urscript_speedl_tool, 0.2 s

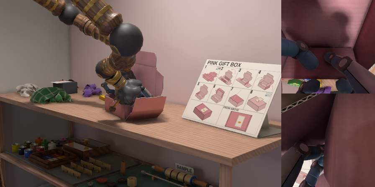R 38 332 1704, 66 68 32, 8 -49 87, 2, tips 0 -9 176, 10 4 176, 0 13 179, -11 0 177. L -109 321 1884, -18 91 37, -34 30 -89, 18, tips 0 3 180, 34 0 132, 0 -35 132, -34 0 132. Base. Camera 373, 0 15 99, 100 0 0

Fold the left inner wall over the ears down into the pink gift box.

speedl(in_tool([0.000, 0.000, 0.000, 0.00, 0.00, 0.00]), a=5) # right
rq_move(255) # right
set_thumb([0.000, 0.000, 0.000]) # right
set_index([0.000, 0.000, 0.000]) # right
set_middle([0.000, 0.000, 0.000]) # right
set_ring([0.000, 0.000, 0.000]) # right
speedl(in_tool([0.007, 0.005, 0.018, 0.00, 0.00, 0.00]), a=5) # left
rq_move(254) # left
set_thumb([0.000, -0.005, -0.002]) # left
set_index([0.000, 0.000, 0.000]) # left
set_middle([0.000, 0.000, 0.000]) # left
set_ring([0.000, 0.000, 0.000]) # left
set_base([0.000, 0.000, 0.00])
